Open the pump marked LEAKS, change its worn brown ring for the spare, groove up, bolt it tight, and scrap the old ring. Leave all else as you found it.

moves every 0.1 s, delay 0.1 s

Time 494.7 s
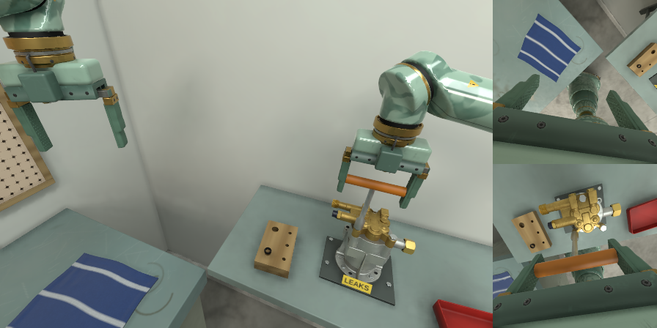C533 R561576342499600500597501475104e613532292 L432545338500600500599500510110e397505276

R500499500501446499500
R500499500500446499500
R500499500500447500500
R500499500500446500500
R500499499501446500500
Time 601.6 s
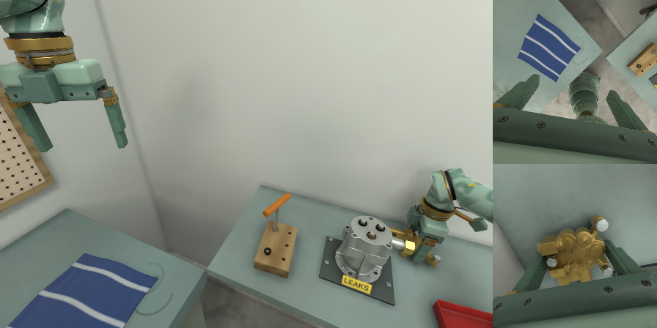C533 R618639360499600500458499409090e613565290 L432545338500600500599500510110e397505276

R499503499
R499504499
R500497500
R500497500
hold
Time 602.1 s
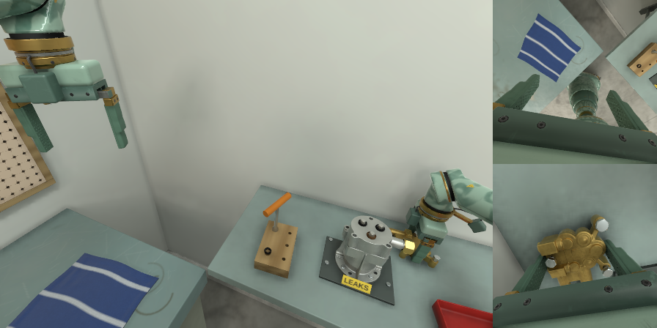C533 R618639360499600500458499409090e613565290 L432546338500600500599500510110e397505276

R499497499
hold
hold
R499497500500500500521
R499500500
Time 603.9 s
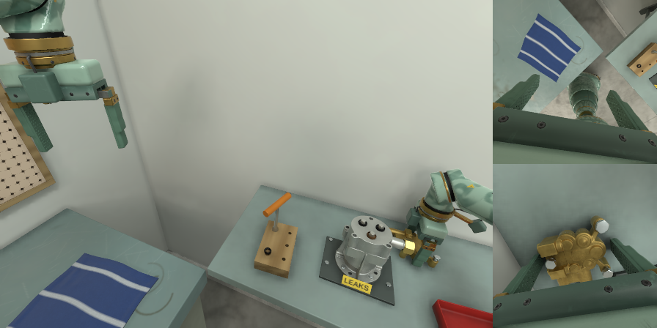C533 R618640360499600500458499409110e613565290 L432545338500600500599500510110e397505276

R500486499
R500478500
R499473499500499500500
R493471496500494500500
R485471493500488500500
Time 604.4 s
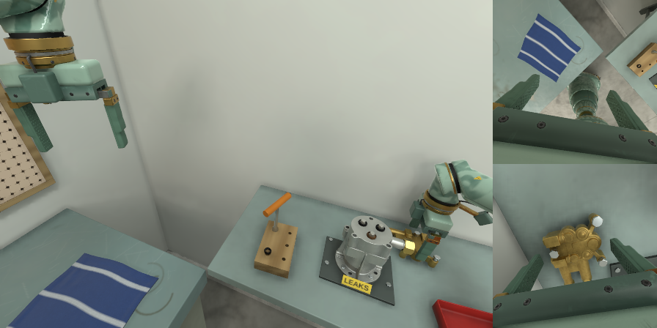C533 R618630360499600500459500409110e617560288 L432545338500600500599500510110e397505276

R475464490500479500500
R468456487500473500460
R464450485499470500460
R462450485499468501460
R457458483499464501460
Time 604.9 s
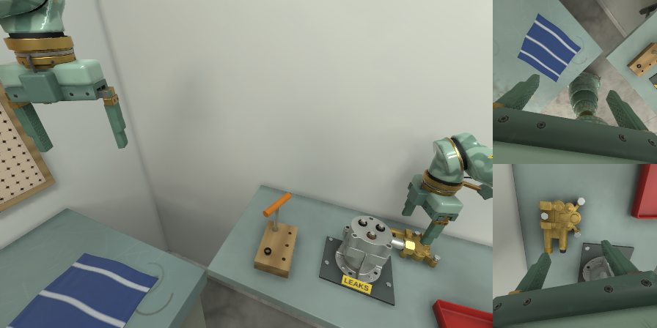C533 R605611355500600500495500400070e621552284 L432545338500600500599500510110e397505276

R451469481499459500463
R445483479499454500500
R443494478499453501500
R452502481499460501500
R466506487499471501500
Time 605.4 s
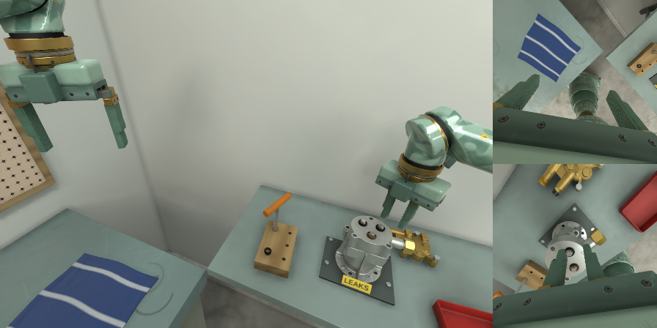C533 R577598344500600500569500428028e620547286 L432545338500600500599500510110e397505276

R482505493500484501500
R493502497
hold
hold
hold
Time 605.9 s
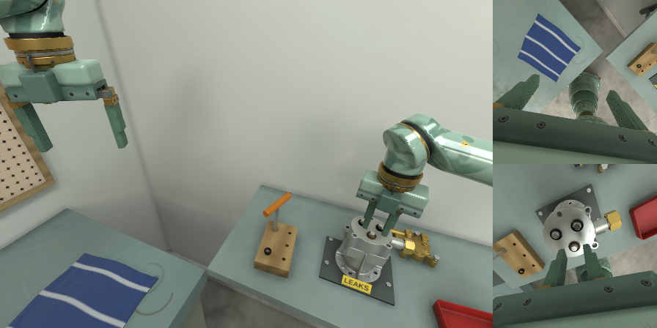C533 R570600342499600500582500443028e619547287 L432545338500600500599500510110e397505276

hold
R500503500
R500507501
R500510501
R500509500
R500507499
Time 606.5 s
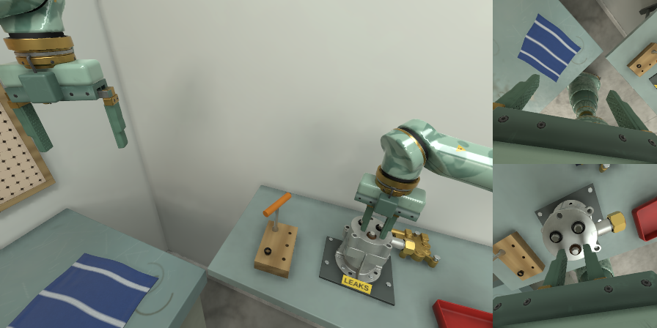C533 R570603342499600500582500443028e619548288 L432545338500600500599500510110e397505276

R500504499
R500502500
R500501500
hold
R500500499500500500472
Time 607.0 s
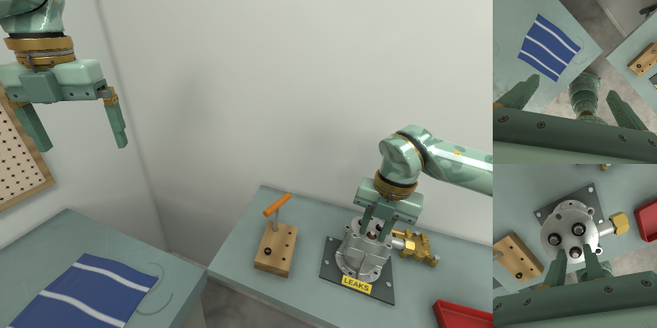C533 R570605342499600500582500443028e619550288 L432545338500600500599500510110e397505276

hold
hold
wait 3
R500498499
R500497499
R500495499
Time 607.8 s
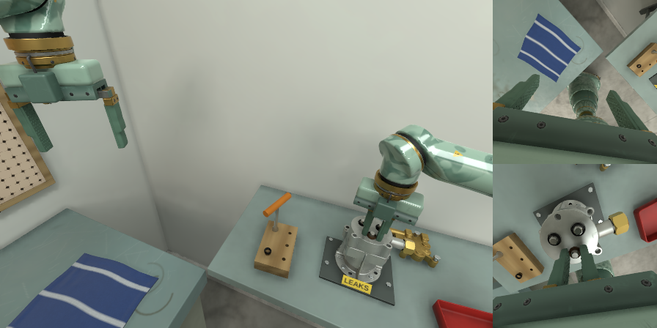C533 R570605342499600500582500443019e619549287 L432545338500600500599500510110e397505276

R500494500
R500492500
R500490500
R500492499
R500494499
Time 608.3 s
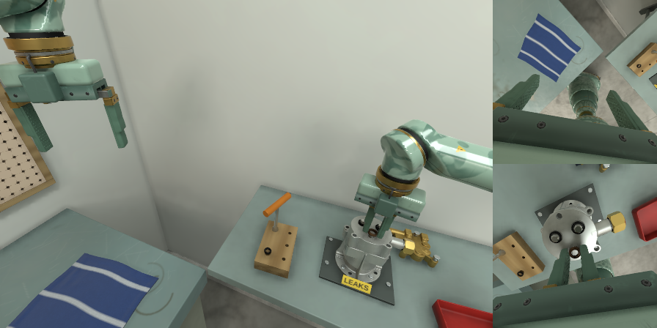C533 R570602342499600500582501443019e619548288 L432545338500600500599500510110e397505277

R500494499
R500494499
R500494500
R500494500
hold
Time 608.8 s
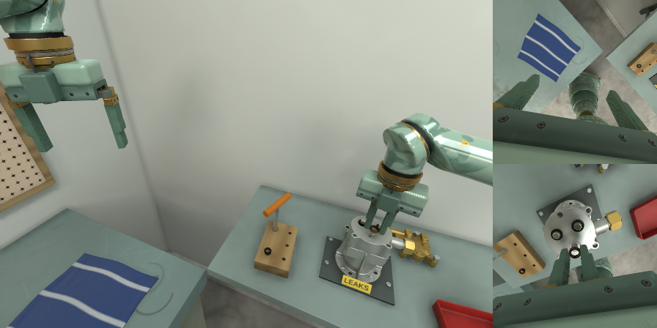C533 R570599342499600500582500443019e619547288 L432545338500600500599500510110e397505276

hold
hold
R490498498500510500500
R479497497500521500500
R466500496500535499500
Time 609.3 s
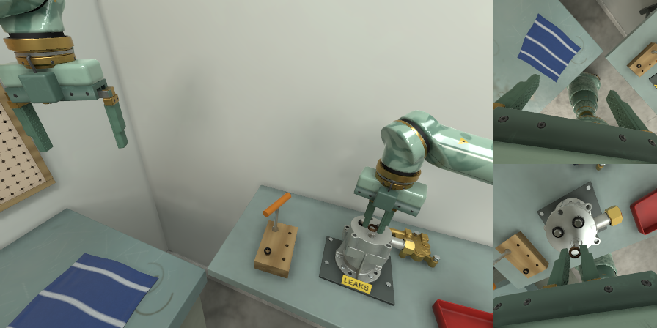C533 R567598342499600500576500436019e618547288 L432545338500600500599500510110e397505276

R457507495500544500500
R458523495500543500500
R464540495500538500500
R470550496501533500500
R473552497501529501500
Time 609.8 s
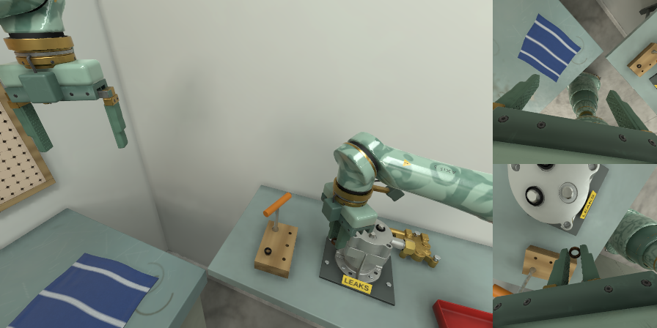C533 R547613339500600499512499401019e606560298 L432545338500600500599500510110e397505276

R474554497501527501500
R475552497501526500500
R480543497501521500500
R487530498501514500500
R494515499500507501500
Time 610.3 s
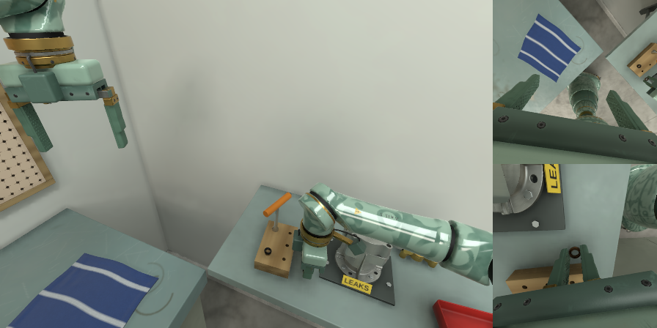C533 R536637338500600500472500404019e596576298 L432545338500600500599500510110e397505276

hold
R500500500
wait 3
R500500500
R500503500
R500505499
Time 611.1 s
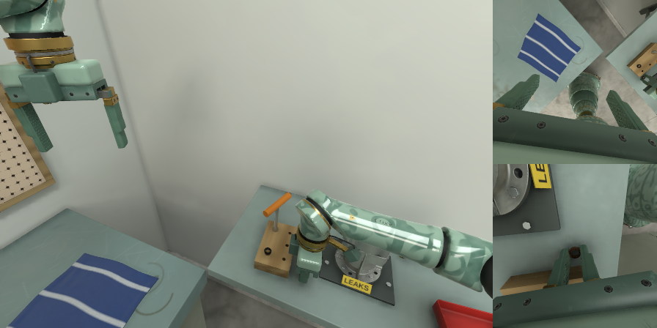C533 R535638338499600499470499405019e596577298 L432545338500600500599500510110e397505276

R500506499
R500505500
R500505500
R500500500
hold
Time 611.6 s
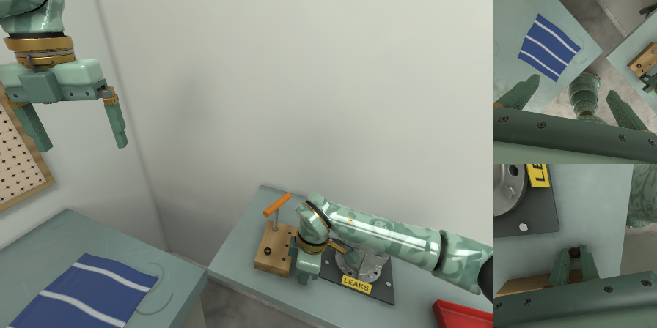C533 R535640338499600499470499405019e595578298 L432545338500600500599500510110e397505277

hold
hold
hold
hold
R500500500500500500510
hold
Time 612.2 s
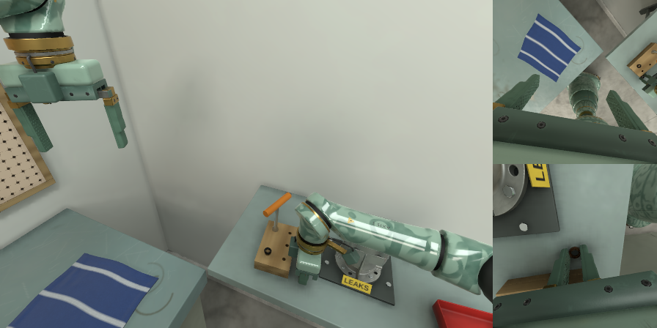C533 R535640338499600499470499405021e595578298 L432545338500600500599500510110e397505276

R500499499
R500499499
hold
hold
R500496500
R500491500501499500500
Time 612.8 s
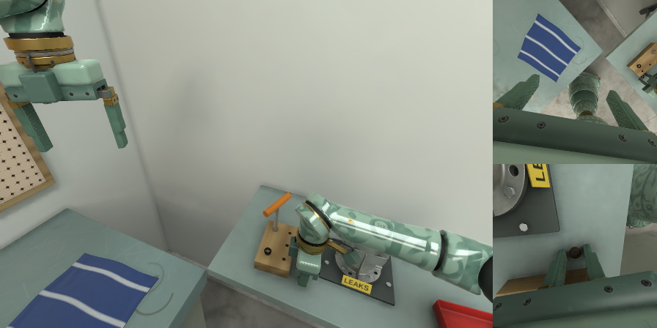C533 R535640338499600499470499405029e595578298 L432545338500600500599500510110e397505276

R496485501501491500500
R492481504500481499500
R486476507499467499500
R481473510499457500500
R479475511499452500500
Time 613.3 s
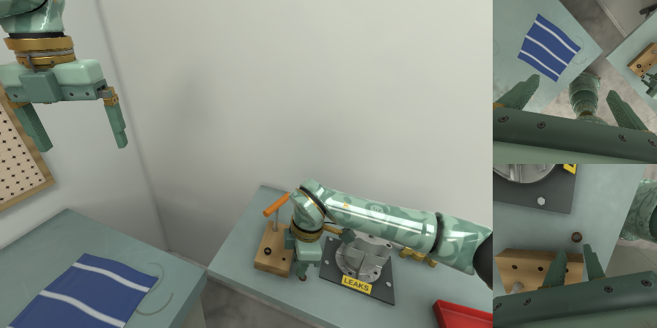C533 R530629341500600499513499401029e592570303 L432545338500600500599500510110e397505276

R478480511500450500500
R478486511500449500500
R479491511500449500500
R479497511499450500500
R479501511499452501500
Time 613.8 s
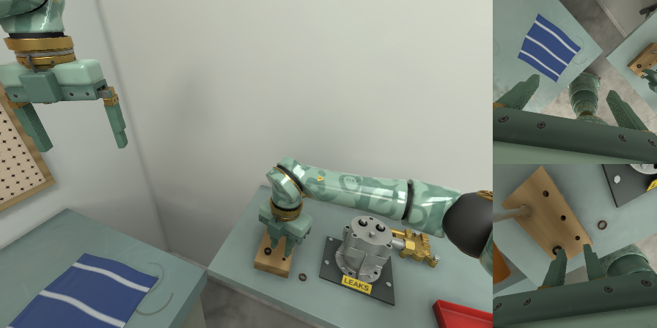C533 R518623347500600499586499450029e580560311 L432545338500600500599500510110e397505276

R483503509500461501500
R489503506500472501500
R494502502500485500500
hold
R500499500
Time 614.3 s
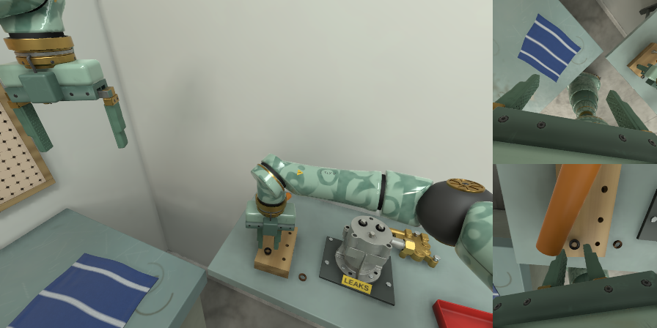C533 R513624350500600498600499490029e574559312 L432545338500600500599500510110e397505276

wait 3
R500504500501500501500
R501509501502500501500
R501511501
R500511500
R499508499
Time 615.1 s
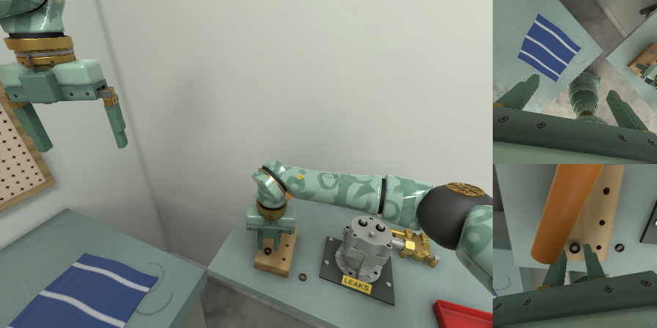C533 R513627350500600500600500490029e574560312 L432545338500600500599500510110e397505276

R500505499
hold
R501502500
R500501500500500500472
hold
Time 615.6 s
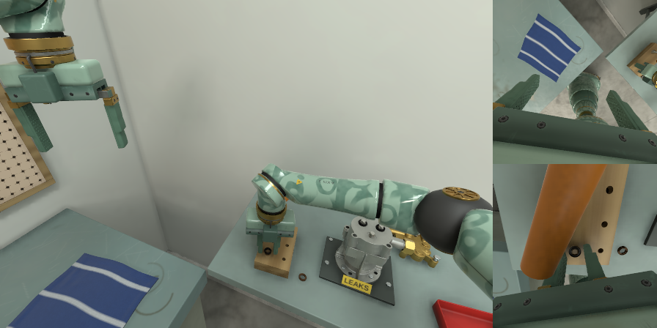C533 R513630350500600500599500490029e574562312 L432545338500600500599500510110e397505276

hold
hold
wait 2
R500497499
R500494499
R500489500
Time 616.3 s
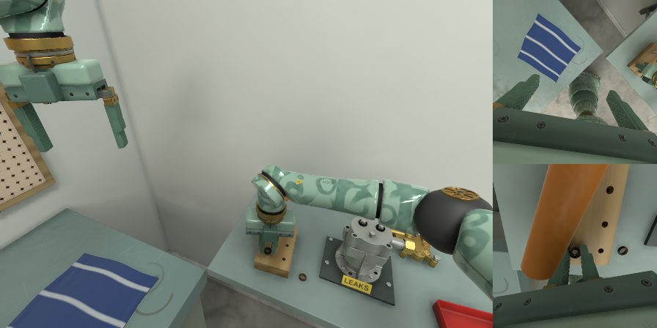C533 R513629350499600500600501490018e574561312 L432545338500600500599500510110e397505276

R502486500
R509485498
R518484496500501500500
R530479495500502500500
R539473494499503500500
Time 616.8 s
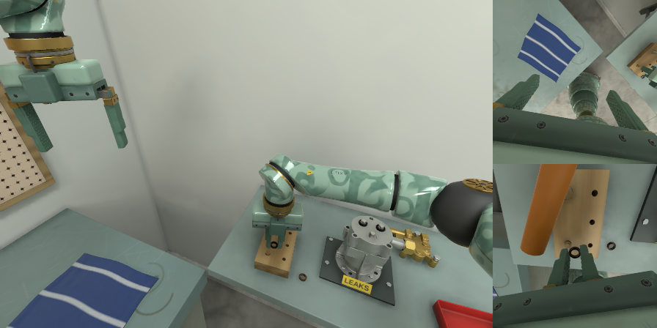C533 R520621349499600501599501489018e582556311 L432545338500600500599500510110e397505276

R543471493499504500500
R544470493499504500500
R544470492499504499500
R545470493499503499500
R545471493500503500500
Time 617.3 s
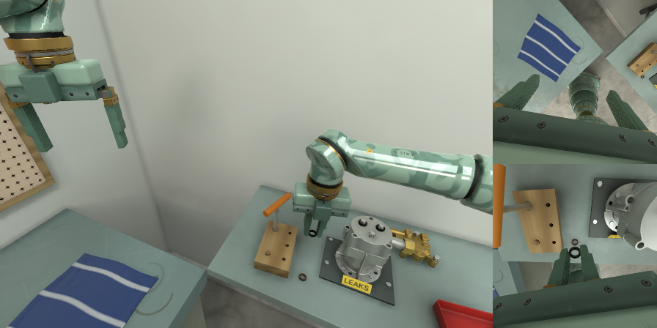C533 R540607346500600500599500483018e598549305 L432545338500600500599500510110e397505276

R547473493500504500500
R549483492499504499500
R549494492499504499500
R539503493500503500500
R527507496500502500500
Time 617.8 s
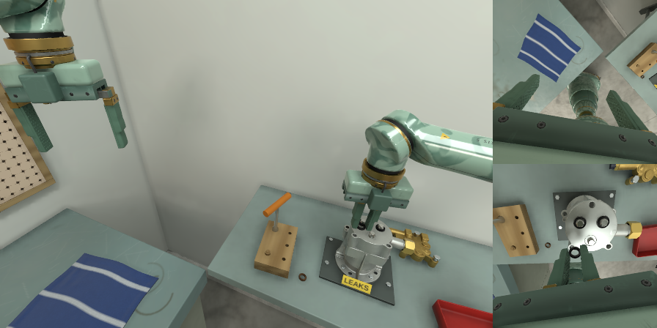C533 R565598343500600500597500476018e615543292 L432545338500600500599500510110e397505276

R514506498
R505502499
hold
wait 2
R500501500
R499502500
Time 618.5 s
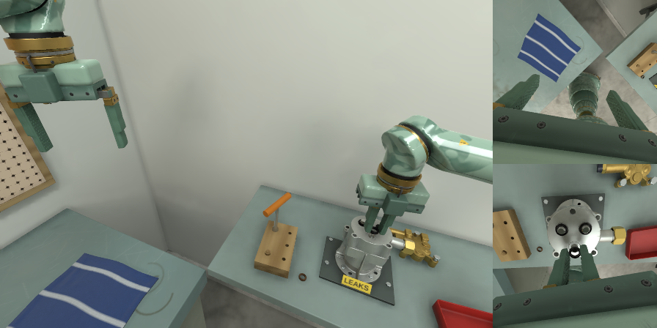C533 R570600342500600500597500475018e619544288 L432545338500600500599500510110e397505276

R499504500501501500500
R500505500
R501505499
R500505499
R500505500
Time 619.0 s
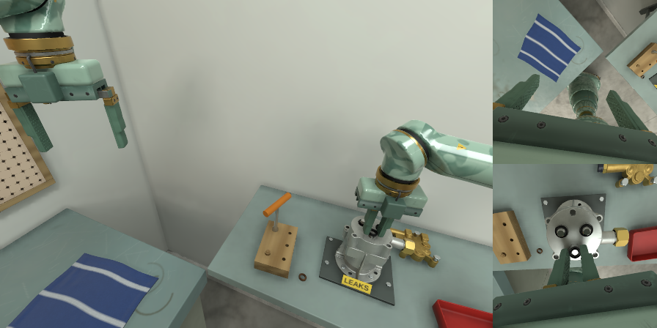C533 R570603342500600501597500474018e619545288 L432545338500600500599500510110e397505276

R500503500
hold
hold
R500502500
R500503500
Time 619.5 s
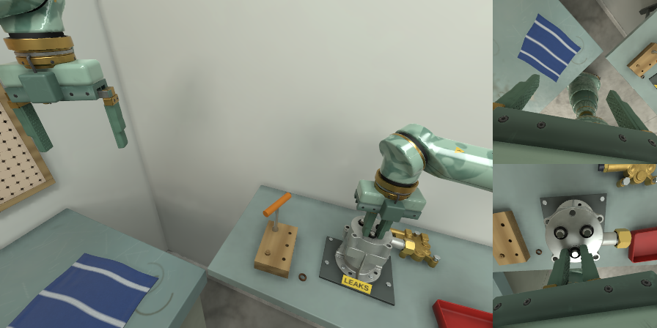C533 R570604342500600501597500474018e619546288 L432545338500600500599500510110e397505276

R500504500
R500506500
R500508500
R500509500
hold
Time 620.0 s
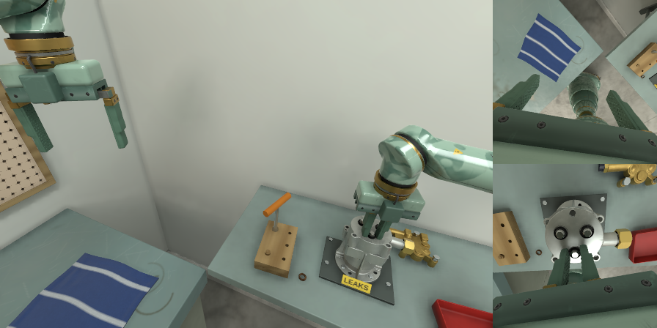C533 R570605343500600501597500474018e619546288 L432545338500600501599500510110e397505277

hold
R500510500
R500511500
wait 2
R500506499
R500500499499499500510
R500499499499499500508
hold
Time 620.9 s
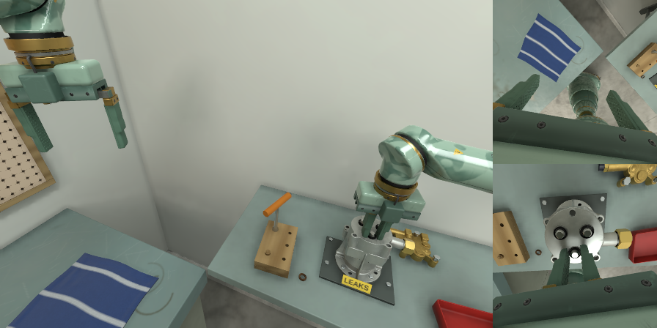C533 R570605342500600500597500475028e619546288 L432545338500600500599500510110e397505276

hold
hold
R500496500
R500493500
R500494500
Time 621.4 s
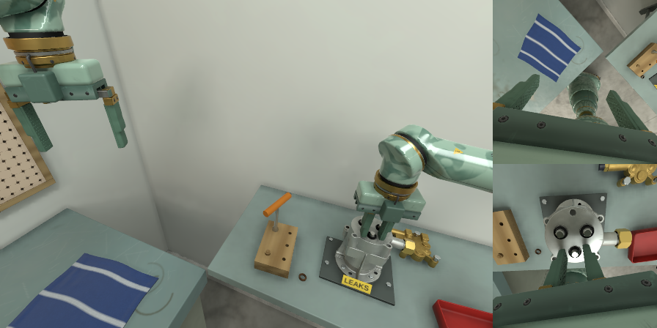C533 R570604342500600500597500475026e619545288 L432545338500600500599500510110e397505276

hold
hold
R500500499500500500488
hold
hold
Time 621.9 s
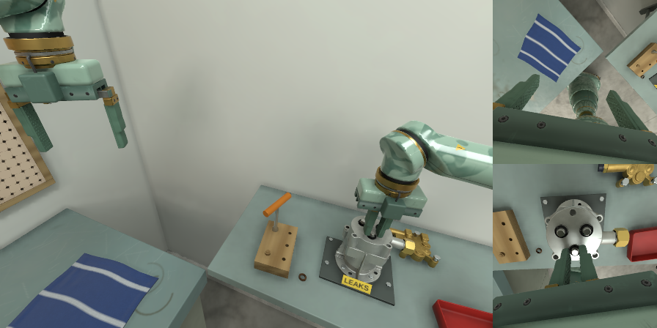C533 R570603342500600500597500475014e619545288 L432545338500600500599500510110e397505276

hold
R500500500
R500502500
R500504500
R500505500
R500506499
R500508499
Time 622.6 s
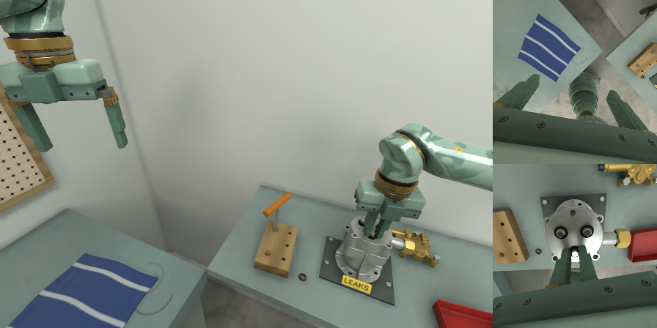C533 R570604342500600500597500475014e619546288 L432545338500600500599500510110e397505276

R500510499
R500512499
R500513499
hold
hold
R500506499
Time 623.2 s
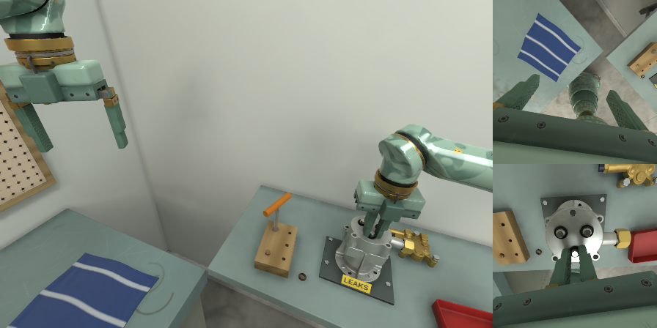C533 R570604343500600501597500475014e619546288 L432545338500600501599500510110e397505277

R500500499499500501514
R500499499
R500499499
hold
hold
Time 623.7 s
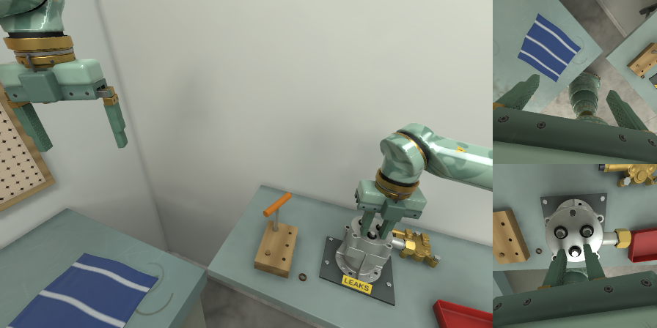C533 R570604342499600500597501475028e619546288 L432545338500600500599500510110e397505276

hold
R500496500
R500491499
R500485499
R502482500500502499500
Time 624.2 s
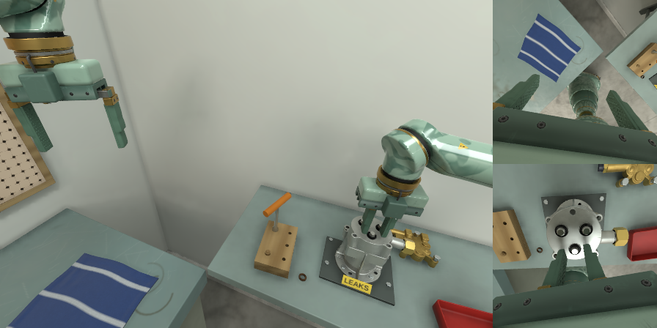C533 R570600342499600501597501475028e619544287 L432545338500600500599500510110e397505276

R510487504500511499500
R521495508500523500500
R536500514500538500500
R547503517500548500540
R552511519500553500540
